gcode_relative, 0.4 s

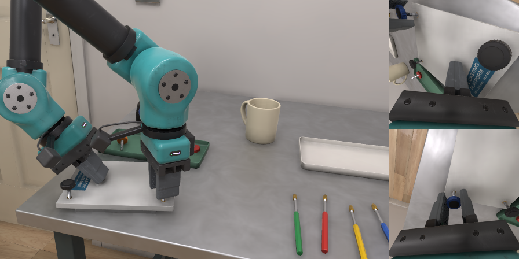R 701 -99 51, 0 0 -100, -53 85 0, 24. L 568 -55 35, 64 7 -76, -76 -9 -65, 0. Camera 806 -615 396, -10 91 -41, 99 12 3

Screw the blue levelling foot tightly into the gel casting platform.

T1 G91 G1 X-0.4 Y0.8 Z-0.1 A-0.4 B-0.1 C-45.5 S17.9
T2 G91 G1 X0.0 Y0.1 Z0.0
